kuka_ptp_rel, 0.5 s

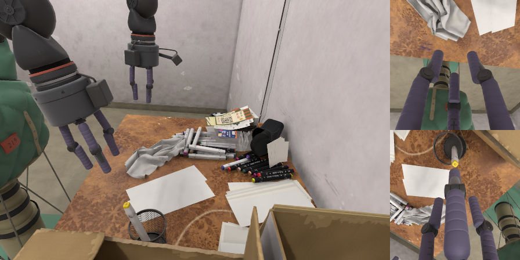R joints 5 8 31 92 -38 34 47, 565 -273 1011, 30 -5 -95, -44 -89 -10, 46. L joints -16 43 1 87 -17 56 -114, 578 25 1013, -2 -8 -100, 63 -78 5, 38. Torso joints 245. Camera 726 -585 1274, 1 86 -52, 100 2 6

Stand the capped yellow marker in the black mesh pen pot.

END
